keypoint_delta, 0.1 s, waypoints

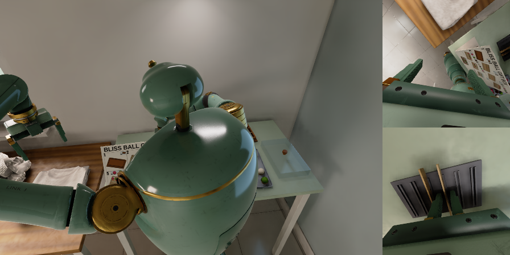R -183 858 954, 0 100 0, 99 0 11, 20. L -503 458 516, 0 100 0, 69 0 72, 110. Base. Camera 891, -2 61 79, 100 3 0

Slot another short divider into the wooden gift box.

R499500500522500502482500498 L500500501499499498500499498 B500500500
